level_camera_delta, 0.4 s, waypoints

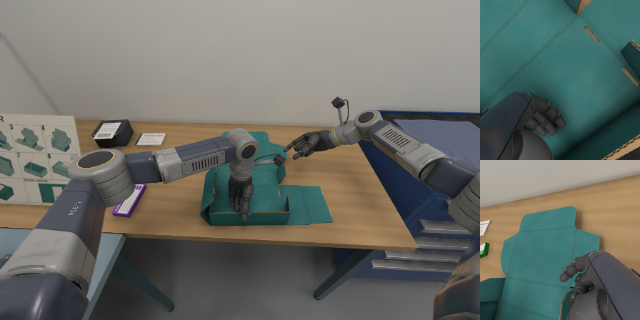R 177 459 504, -82 45 -35, -12 46 88, 48, tips 15 4 124, 16 90 125, 7 43 74, -10 40 67, -21 39 59. L 16 553 331, -3 75 -67, -2 -67 -75, 66, tips 12 6 124, 21 -76 125, 3 -74 123, -12 -80 122, -28 -82 109. Base. Camera 587, 0 70 71, 100 0 0

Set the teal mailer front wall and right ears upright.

R488525501497504499501t500500500i500500500m500500500l500500500 L500506499498500499485t503481503i500497500m501495501r500500500 B500500500
